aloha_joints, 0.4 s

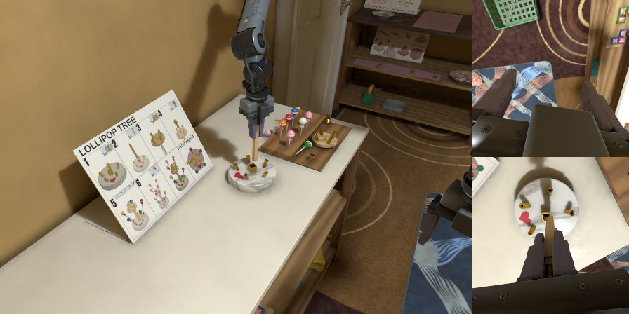R joints 39 58 -82 91 -53 -24 34, 352 -366 179, -1 0 -100, -98 20 0, 13. L joints 18 2 2 84 7 -102 -9, 535 284 309, 0 0 -100, 0 -100 0, 94. Torso joints 741. Base. Camera 1113 354 814, -56 -60 -57, -73 68 1
[0.319, 0.038, 0.035, 1.461, 0.117, -1.782, -0.160, 1.00, 0.686, 1.018, -1.424, 1.582, -0.923, -0.425, 0.591, 0.14, 0.741, 0.000, 0.000, 0.000]

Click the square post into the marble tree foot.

[0.319, 0.038, 0.036, 1.461, 0.117, -1.783, -0.161, 1.00, 0.683, 0.989, -1.423, 1.527, -0.907, -0.420, 0.578, 0.00, 0.741, 0.000, 0.000, 0.000]
